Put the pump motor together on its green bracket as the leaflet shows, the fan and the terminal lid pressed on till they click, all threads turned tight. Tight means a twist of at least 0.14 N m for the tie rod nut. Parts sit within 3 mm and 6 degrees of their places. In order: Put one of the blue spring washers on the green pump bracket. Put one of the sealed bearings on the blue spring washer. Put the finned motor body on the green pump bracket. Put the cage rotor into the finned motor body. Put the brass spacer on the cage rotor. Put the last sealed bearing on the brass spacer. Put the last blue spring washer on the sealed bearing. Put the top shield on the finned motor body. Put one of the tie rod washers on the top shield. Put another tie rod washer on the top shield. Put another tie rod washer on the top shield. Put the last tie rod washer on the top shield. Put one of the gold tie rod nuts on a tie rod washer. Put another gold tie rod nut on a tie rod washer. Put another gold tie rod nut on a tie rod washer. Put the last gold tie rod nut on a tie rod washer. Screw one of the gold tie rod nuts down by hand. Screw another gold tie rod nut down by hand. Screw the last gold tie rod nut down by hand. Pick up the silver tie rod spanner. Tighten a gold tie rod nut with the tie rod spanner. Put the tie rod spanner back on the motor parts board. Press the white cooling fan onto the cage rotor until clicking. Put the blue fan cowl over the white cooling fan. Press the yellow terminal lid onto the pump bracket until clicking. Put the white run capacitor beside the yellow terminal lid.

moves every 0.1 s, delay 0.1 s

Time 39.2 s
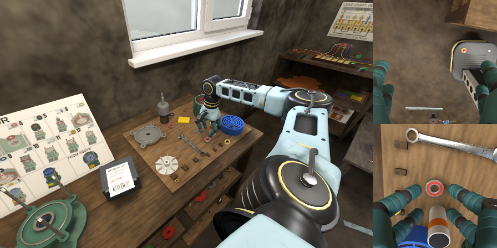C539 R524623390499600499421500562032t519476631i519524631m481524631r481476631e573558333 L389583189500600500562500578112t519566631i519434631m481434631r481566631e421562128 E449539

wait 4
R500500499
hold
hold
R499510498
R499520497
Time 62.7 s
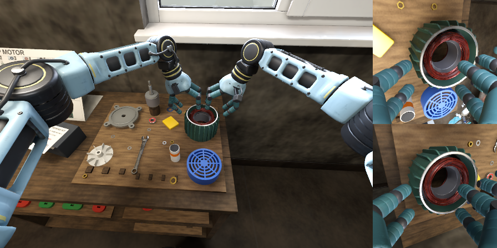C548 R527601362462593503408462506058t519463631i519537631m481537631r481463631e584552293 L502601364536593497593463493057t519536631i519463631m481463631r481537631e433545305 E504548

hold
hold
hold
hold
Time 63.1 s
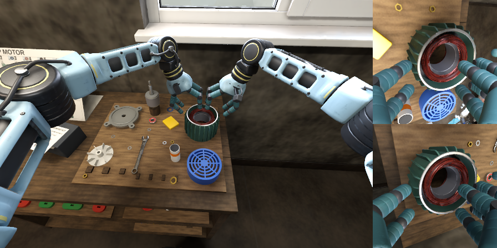C548 R528601363462593503408462506058t519463631i519537631m481537631r481463631e585552293 L503601364537593498593463494057t519536631i519463631m481463631r481537631e434545306 E504548

L499499499
R499500498
hold
L499499499
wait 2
R500508499 L500509498
R500518499 L500518498500501500500
R500528499 L500529498
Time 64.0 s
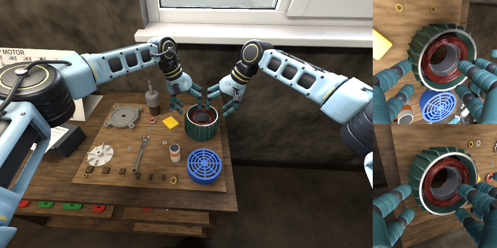C548 R527603363462593503408462506058t519463631i519537631m481537631r481463631e585552293 L502603364537593498593463494057t519536631i519463631m481463631r481537631e434545306 E504548

R499533499 L500534499
R499536499 L499536499
R499533499 L499534499
R500524498 L499524498
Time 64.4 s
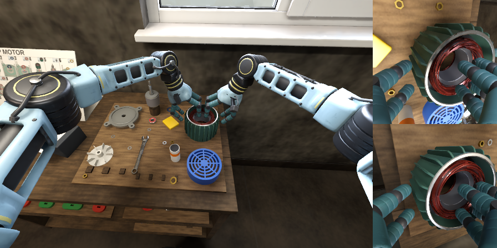C548 R527613363462593502408462507058t519463631i519537631m481537631r481463631e584557293 L502613364537593497593463493057t519536631i519463631m481463631r481537631e435550306 E504548

R500513498
L500505498
L500501498
hold
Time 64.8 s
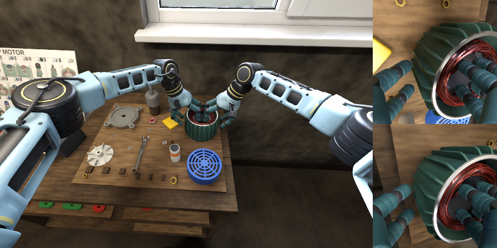C548 R527618362462593503408462506058t519463631i519537631m481537631r481463631e584560293 L502618364537593497593463493057t519536631i519463631m481463631r481537631e435553306 E504548

hold
Rt500505500i500495500m500495500r500505500 Lt500495500i500505500m500505500r500495500
hold
Rt500505500i500495500m500495500r500505500 Lt500495500i500505500m500505500r500495500
Rt500505500i500495500m500495500r500505500 Lt500495500i500505500m500505500r500495500
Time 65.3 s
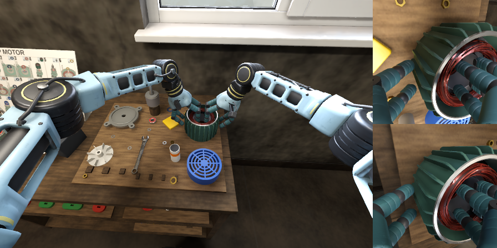C548 R527618363462593503408462506050t519467631i519533631m481533631r481467631e584560293 L503618364537593497593463493049t519532631i519467631m481467631r481533631e435553306 E504548

Rt500505500i500495500m500495500r500505500 Lt500495500i500505500m500505500r500495500
Rt500505500i500495500m500495500r500505500 Lt500495500i500505500m500505500r500495500
Rt500506500i500495500m500495500r500505500 Lt500496500i500505500m500505500r500495500
Rt500501500i500495500m500495500r500502500 Lt500496500i500499500m500499500r500495500
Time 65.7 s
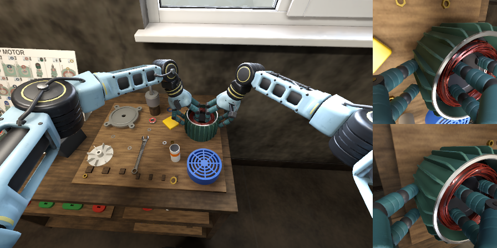C548 R527618363462593503408462506040t519472632i519528631m481528631r481472631e584560293 L502618364537593497593463493039t519527631i519471631m481471631r481528631e435553306 E504548

Rt500502499i500498499m500498499 Lt500495499i500509498m500509498r500492498
Rt500514496i500480494m500479494r500521494 Lt500483494i500529490m500529490r500473490
Rt500527490i500463483m500463483r500538483 Lt500473488i500545477m500545477r500458478
Rt500534483i500454472m500453471r500547471 Lt500470485i500547472m500547472r500455472
Rt499533484m500454472r500546472
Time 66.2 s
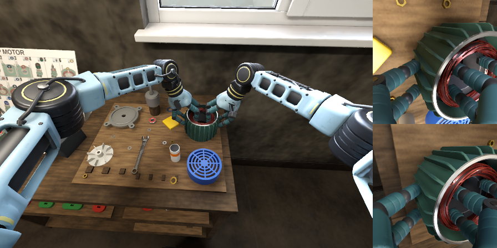C548 R527618362463593503407463506033t519475630i519524631m481525631r481475631e584560293 L502618364537593497593463493033t518523630i519474631m481474631r481524631e435553306 E504548

Rt499531485
Lr500456473
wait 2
R499497499 L500497498
R499495499 L500495498
R499494499 L500494498
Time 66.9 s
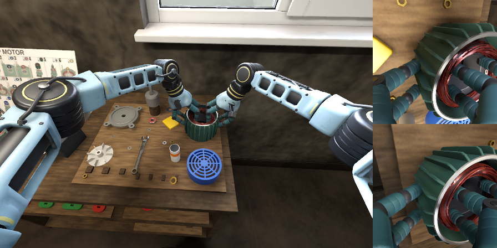C548 R527618362463593503407463506032t519476630i519524631m481525631r481475630e584560293 L502618364536593497593464493032t518523630i519474630m481474630r481523630e435553306 E504548

R499492499 L500492498
R500491499 L500491498
R500489498 L500489498
R499486497 L499486497
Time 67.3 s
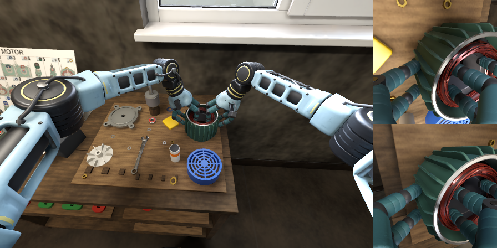C548 R527618362464593502407464506032t519476630i519524631m481525631r481475630e584559292 L502618363536593497593464494032t518523630i519474630m481474630r481523630e435552305 E504548

R499483496 L499483496
R498479496e497490503 L498479495
R498472495 L497476495
R495466494 L494465494e492484498
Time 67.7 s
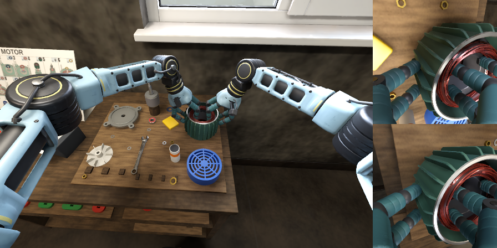C548 R527615361464593502407464506032t519476630i519524631m481524631r481475630e584558292 L502615363535593497593464493032t518523630i519474630m481474630r481523630e434551305 E504548

R493460493 L491459492
R490455490 L488454489
R487451488 L486451487
R485448487 L484447486
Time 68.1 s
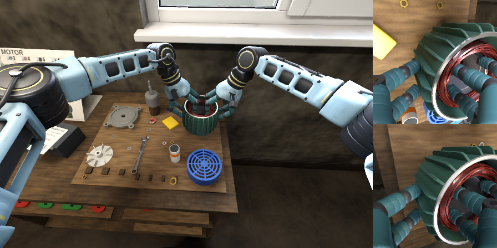C548 R525604360464593503407464506032t519476630i519524631m481525631r481475630e585553291 L500604361536593497593464493032t518523630i519474630m481474630r481523630e431545304 E504548

R484445486 L482444485
R483444485 L482443484
R483443484 L482443484
R484446485 L483446484
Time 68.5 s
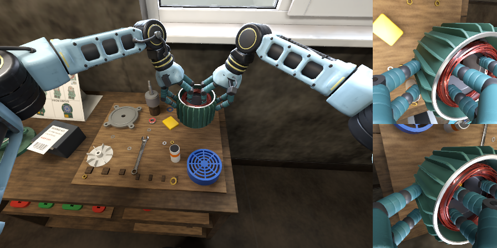C548 R520589356464593503407463506032t519476630i519524631m481525631r481475630e585547292 L495589358535593498593464494032t518523630i519474630m481474630r481523631e424538301 E504548

R485450486e489479501 L484449486
R487456488e489481501 L486456487
R489461489e489483501 L488461489
R492468491e490487501 L490467490
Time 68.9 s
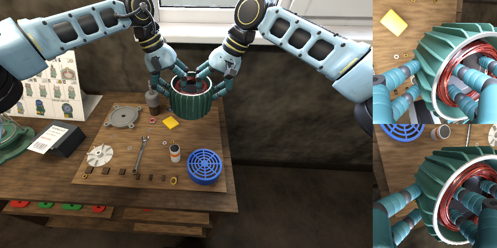C548 R515575353464593503407463506032t519476630i519524631m481525631r481475630e583541292 L490575355536593497593464494032t518523630i519474630m481474630r481523631e420532299 E504548

R494474492e492491501 L493473491
R497481494t500530487m500455472e494494501 L495481493
Re496497501
hold
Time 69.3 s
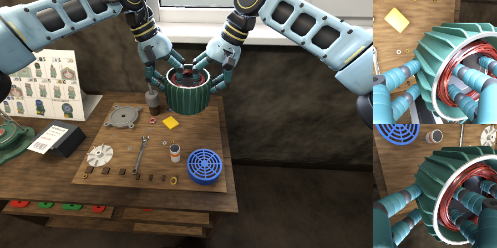C548 R513569351464593502407463506032t519476630i519524631m481525631r481475630e581537292 L488569353536593497593464494032t518523630i519474630m481474630r481523631e418530297 E504548

hold
hold
B500501500
R501494497 B499504499
B498509498
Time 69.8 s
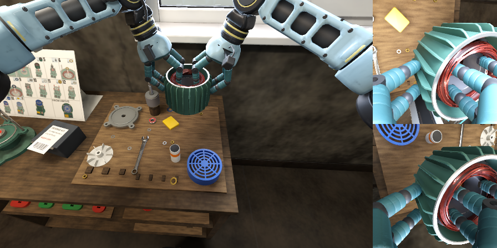C548 R513568351464593502407464506032t519476630i519524631m481524631r481475630e580537292 L488568353536593497593464494032t518523630i519474630m481474630r481523631e417529297 E504548

B497514497
B496519496
Li499546473m499546473r499457473 B494524495
Li499546473m499546473r499457473 B493529494
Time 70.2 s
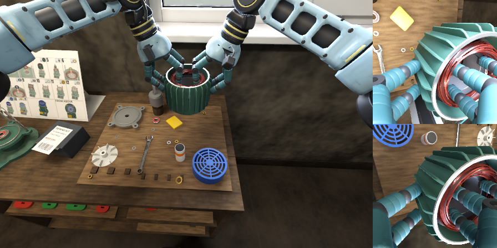C548 R513568351464593502407463506032t519476630i519524631m481524631r481475630e581537292 L488568353535593497593464494032t518523630i519474630m481474630r481523631e418529297 E504548

L498493496i499546473m499546473r499457473 B493533492
Li499546473m499546473r499457473 B492537491
Lt501471487i499546473m499546473r499457473 B491541491
Li499546473m499546473r499457473 B490545490
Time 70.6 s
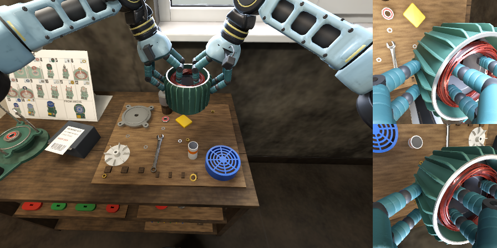C548 R513568351464593502407463506032t519476630i519524631m481524631r481475630e582536292 L488568353535593497593464494032t518523630i519474630m481474630r481523630e419529297 E504548

Li499546472m499546472r499457472 B489548489
Li499546472m499546472r499457472 B489552489
Li498546472m498546472r498457472 B488556488
Li498546472m498546472r498457472 B487559487
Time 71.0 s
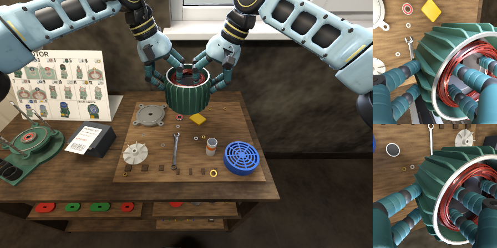C548 R513568351463593502407463506032t519476630i519524631m481524631r481475630e583537293 L488568353535593497593464493032t518523630i519474630m481474630r481523630e420529297 E504548

Lt501471486i498546472m498546472r498457472 B487561486
Li498546472m498546472r498457472 B487563486
Rt499530487i500455471m500455471 Li498546472m498546472r498457472 B486566486
Li498546473m498546473r498457473 B485568485
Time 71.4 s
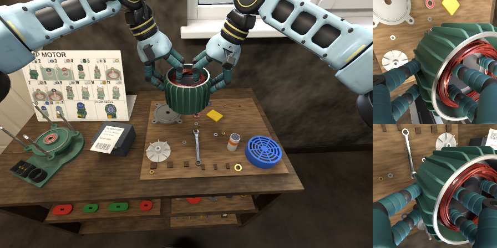C548 R513568351463593502407463506032t519476630i519524631m481524631r481475630e584537293 L488568353536593497593464493032t518523630i519474630m481474630r481523630e421529297 E504548

Li498546472m498546472r498457472 B485569484
Li498546472m498546472r498457472 B485570484
Li498546472m498546472r498457472 B485571485
Li498546472m498546472r498457472 B485571484
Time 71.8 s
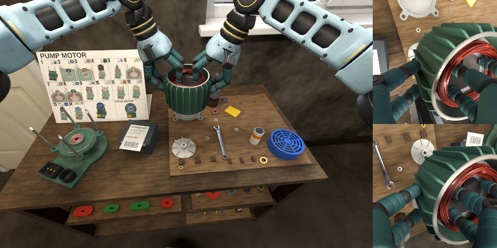C548 R513568351464593503407463506032t519476630i519524631m481524631r481475630e584537293 L488568353536593497593464493032t518523630i519474630m481474630r481523630e421529297 E504548

Li498546472m498546472r498457472 B485571484
Li498546472m498546472r498457472 B485572484
Li498546472m498546472r498457472 B485571484
Li498546472m498546472r498457472 B485570484
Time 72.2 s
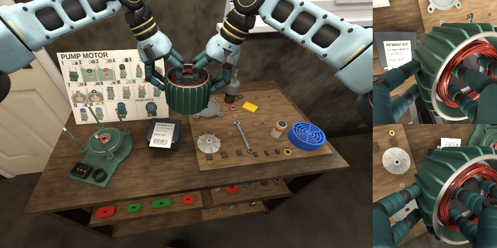C548 R513568351464593502407463506032t519476630i519524631m481524631r481475630e584537293 L488568353536593497593464494032t518523630i519474630m481474630r481523630e421529297 E504548

Li498546472m498546472r498457472 B485569485
Li498546472m498546472r498457472 B485567485
Li498546472m498546472r498456472 B486565486
Li498546472m498546472r498456472 B486564486
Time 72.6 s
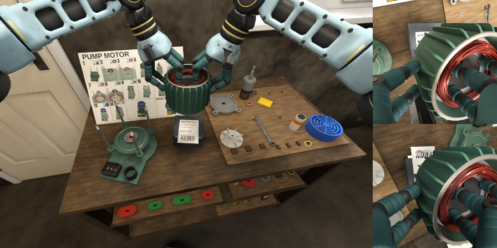C548 R513568351464593502407464506032t519476630i519524631m481524631r481475630e584537293 L488568353536593497593464494032t518523630i519474630m481474630r481523630e421529297 E504548

Li498546472m498546472r498457472 B487561486
Li498546472m498546472r498457472 B488558487
Li498546472m498546472r498457472 B488555488
Li498546472m498546472r498456472 B488552488
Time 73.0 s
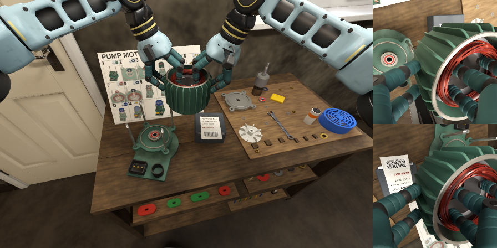C548 R513568351464593503407464506032t519476630i519524631m481524631r481475630e581537292 L488568353536593497593464493032t518523630i519474630m481474630r481523630e418529297 E504548

Li498546472m498546472r498456472 B489548489
Li498546472m498546472r498457472 B490545490
Li498546472m498546472r498457472 B491541491
Li498546472m498546472r498456472 B492537492
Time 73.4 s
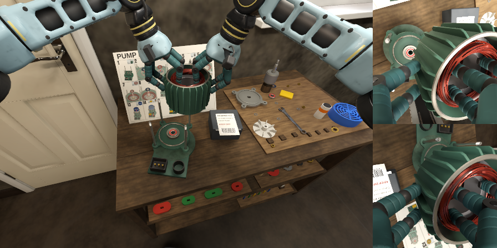C548 R513568351464593503407464506032t519476630i519524631m481524631r481475630e583537292 L488568353536593497593464493032t518523630i519474630m481474630r481523630e420529297 E504548

Li498546472m498546472r498456472 B493532493
Li498546472m498546472r498456472 B494528494
Li498546472m498546472r498456472 B495523495
Li498546473m498546472r498456472 B496518496
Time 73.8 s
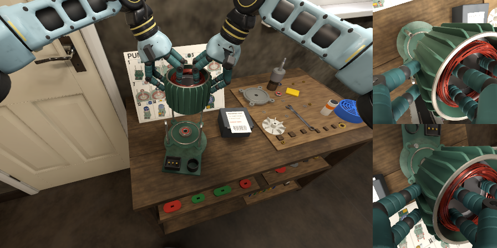C548 R513568351464593502407464506032t519476630i519524631m481524631r481475630e582537292 L488568353536593497593464494032t518523630i519474630m481474630r481523631e419529297 E504548

Li498546473m498546472r498456472 B497513497
Lt501472487i498546473m498546472r498456472 B498509498
Li498546473m498546472r498456472
Li498546473m498546472r498456472
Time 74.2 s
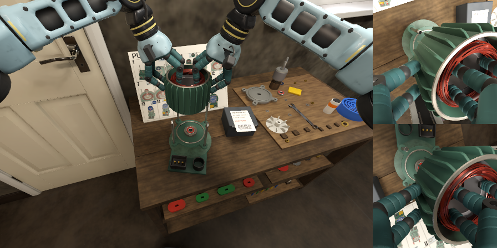C548 R513568351464593502407464506032t519476630i519524631m481524631r481475630e581537292 L488568353536593497593464494032t518523630i519474630m481474630r481523631e418529297 E504548

Li498546473m498546472r498456472
Li498546473m498546472r498456472
Li498546473m498546472r498456472
Li498546473m498546472r498456472
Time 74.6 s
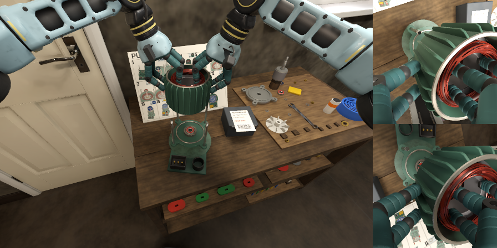C548 R513568351464593502407464506032t519476630i519524631m481524631r481475630e580537292 L488568353536593497593464494032t518523630i519474630m481474630r481523631e417529297 E504548

Li498546473m498546472r498456472
Li498546473m498546472r498456472
Rt499529488i501455471m501454470 Li498546473m498546472r498456472
Li498546473m498546472r498456472
Li498546473m498546472r498456472
Li498546473m498546472r498456472
Li498546473m498546472r498456472
Li497546473m498546472r498456472
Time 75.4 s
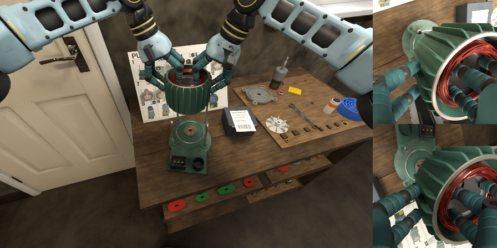C548 R513568351464593502407464506032t519476630i519524631m481524631r481475630e580537292 L488568353536593497593464494032t518523630i519474630m481474630r481523631e418529297 E504548

R502496496500500500500 L500495496500500500500i497546473m497546472r497456472
R504499494 L503498494i497546473m497546472r497456472
R507503492 L505502492i497546473m497546472r497456472
R510508490 L508507490i497546473m497546472r497457472
R510513490 L508512490i497546473m497546472r497457472
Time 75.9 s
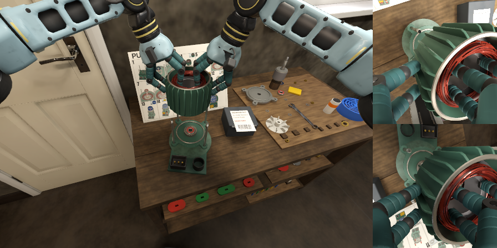C548 R514570350464593502407464506032t519476630i519523631m481524631r481475630e581537291 L489570352535594497594465494032t518523630i519474630m481474630r481523630e418529297 E504548

R507518492 L505517492i497546473m497546472r497457472
R504523495 L502522495i497546473m497546472r497456472
R501528496 L499527496i497546473m497546472r497457472
R501531497 L499530497t501471486m500546473r500457473
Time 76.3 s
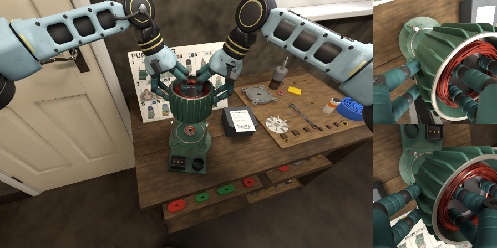C548 R516578349464593502407464506032t519475630i519523631m481524631r481475630e585541291 L491578351534594497594465494032t518523630i519474630m481474630r481523630e417532298 E504548

R501532497e504516500 L499531497
R501532497e503515500 L499531496
R501532496e504515499 L499531496
R501531496e501516501 L499530496
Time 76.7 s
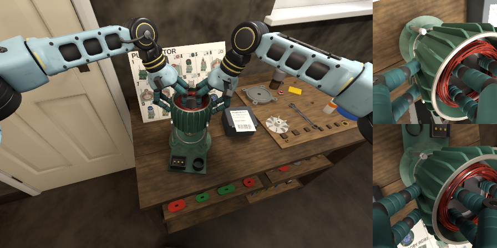C548 R516589349464593502407464506032t519475630i519523631m481524631r481475630e587546291 L491589351534594497594465494032t518523630i519474630m481474630r481523630e416536298 E504548

R501527497e500513501 L499527497
R501523497e500513501 L499522497
R501516497e498511501 L499515497
R501511497e499508501 L499510497
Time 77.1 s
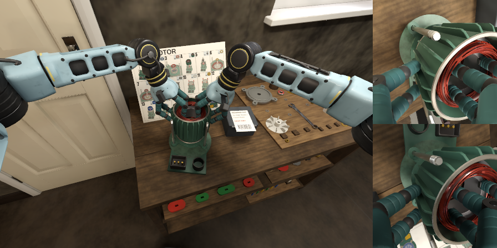C548 R516599349464593502407464506032t519475630i519523631m481524631r481475630e588550291 L491599351535594497594465494032t518523630i519474630m481474630r481523630e416541299 E504548

R501507497e499505501 L499506497
R501504497e499503500 L499503497
R501503497e499505500 L499502497
R501502497e500502500 L499501497
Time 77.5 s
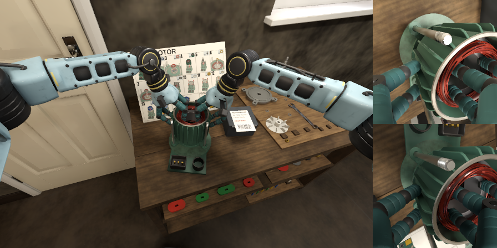C548 R516604349464593502407464506032t519475630i519523631m481524631r481475630e588552291 L491604351534594497594465494032t518523630i519474630m481474630r481523630e416543300 E504548

hold
R501497497
hold
L499494497
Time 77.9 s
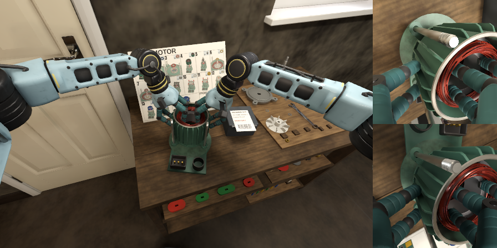C548 R516605349464593502407464506032t519476630i519523631m481524631r481475630e588552290 L491605351534594497594465494032t518523630i519474630m481474630r481523630e416543300 E504548

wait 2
R500499497t500518494i500470486m500469485r500530487 L500499497t500481493i500530487m500531487r500471487
Rt500503500i500494499m500494499r500506499 Lt500497499i500506499m500506499r500495499
Rt500498500i500502500m500502500r500498500 Lt500502500i500498500m500498500r500502500
Rt500497500i500504500m500504500r500497500 Lt500504500i500497500m500497500r500504500
Rt500493500i500509500m500508500r500493500 Lt500508500i500493500m500493500r500509500
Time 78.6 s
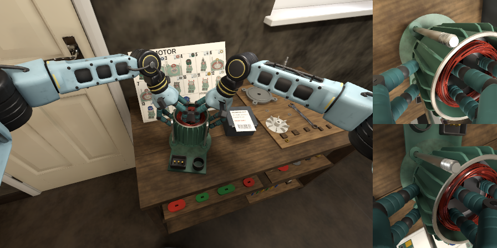C548 R516605349464593503407464506037t519473631i519526631m481527631r481472631e588553291 L491605351535594497593465494037t518525630i519471631m481471631r481525631e416544300 E504548

Rt500490500i500511500m500511500r500490500 Lt501511501i500491500m500491500r500512500
Rt500493500i500511499m500508500r500492500 Li500492500m500494500
Ri500506500m500504500r500496500 Li500497500r500504500
Ri500501500
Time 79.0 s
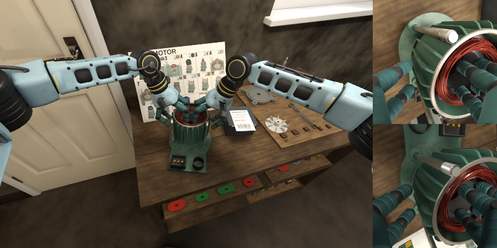C548 R516605350464593502407464506057t519464631i519537631m481536631r481464631e588553292 L491605352536593497593464493056t519535631i519463631m481464631r481536631e415544301 E504548

Ri500498500 Li500501500
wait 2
R501485499 L499484500
R501471498 L499470500
R503457491 L495458498e498480496
